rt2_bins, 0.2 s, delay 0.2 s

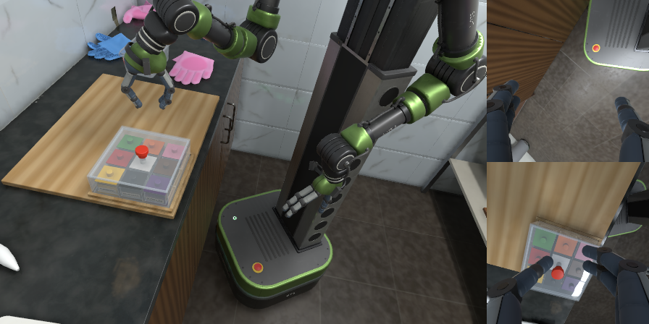R 501 -46 1053, 0 0 -100, -99 14 0, 40, tips 0 -29 146, 12 28 147, -12 28 146. L 121 222 787, 38 0 -93, -93 0 -38, 126, tips 0 75 145, 12 -74 147, -12 -74 147. Base. Camera 597 633 1537, -35 -61 -71, -91 39 12

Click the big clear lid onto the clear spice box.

1 128 128 128 128 128 128 175 128 128 128 128 128 128 128 128 128 128 128 128 128 128 128 0 128 128 128 128 128 128 128 128 128 128 128 128
